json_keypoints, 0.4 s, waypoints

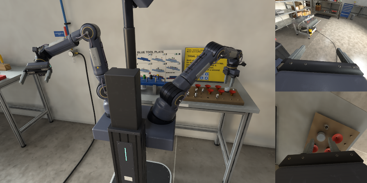R 474 -594 65, 0 0 -100, -89 -46 0, 49. L -169 474 297, -86 -32 -41, -35 94 0, 110. Base. Camera -784 -235 608, 86 24 -46, 24 -97 -4
{"right": {"points": [474.0, -593.6, 184.6, 504.7, -578.0, 64.6, 443.5, -609.7, 64.6]}, "left": {"points": [-66.2, 512.2, 346.1, -191.4, 535.1, 297.1, -146.3, 413.2, 297.0]}, "base": [0.0, 0.0, 0.000]}

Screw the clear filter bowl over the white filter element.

{"right": {"points": [474.8, -591.7, 144.2, 505.5, -575.9, 24.2, 444.2, -607.7, 24.2]}, "left": {"points": [-66.1, 512.3, 346.0, -191.4, 535.2, 297.0, -146.3, 413.2, 297.1]}, "base": [0.0, -0.2, 0.000]}
